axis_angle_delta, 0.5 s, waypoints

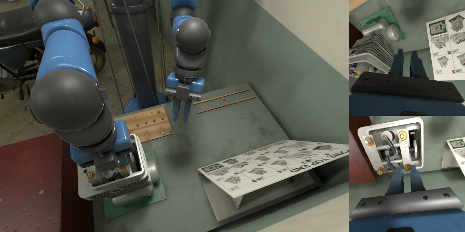R 652 -33 319, 0 -1 -100, -21 98 0, 20. L 524 136 271, 39 -16 -91, 38 93 0, 20. Base. Camera 803 72 714, -54 9 -84, 15 99 1

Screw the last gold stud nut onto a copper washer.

right position: -6.9 -12.3 0.5; rotation: 0.31 -0.88 0.37 15.5
left position: -11.9 -3.5 -13.0; rotation: 0.08 0.62 0.78 22.3
base: 0.0 0.0 0.0
